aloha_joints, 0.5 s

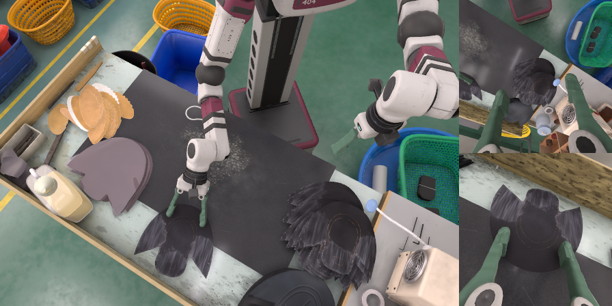R joints 11 26 70 -6 -39 -137, 520 -501 23, 66 -40 -63, -52 -85 0, 88. L joints 91 -5 32 -162 115 -149, 520 -61 309, 0 0 -100, 0 100 0, 100. Torso joints 736. Camera 737 -430 993, -36 10 -93, 25 97 0
[1.590, -0.085, 0.551, -2.826, 2.004, -2.603, 1.00, 0.198, 0.458, 1.219, -0.100, -0.689, -2.397, 0.88, 0.736]

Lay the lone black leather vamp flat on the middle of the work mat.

[1.587, -0.085, 0.555, -2.827, 2.006, -2.602, 1.00, 0.216, 0.450, 1.153, -0.087, -0.658, -2.404, 0.79, 0.735]
